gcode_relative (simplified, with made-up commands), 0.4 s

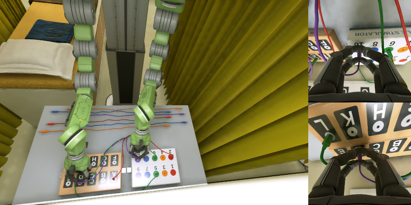R 714 -202 69, 43 -7 -90, 18 98 0, 0, tips 18 -3 144, 18 6 145, -18 9 146, -18 -8 146. L 636 64 91, 45 -5 -89, 9 100 -1, 0, tips 18 3 144, 18 -6 146, -18 -8 146, -18 8 146. Base. Camera 795 4 851, -51 19 -84, 10 98 16

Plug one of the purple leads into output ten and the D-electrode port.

T1 G91 G1 X-0.6 Y0.6 Z-6.7 A0.0 B-0.1 C0.0 S0.0
T2 G91 G1 X-1.1 Y0.5 Z-6.5 A0.0 B-0.1 C0.0 S0.0
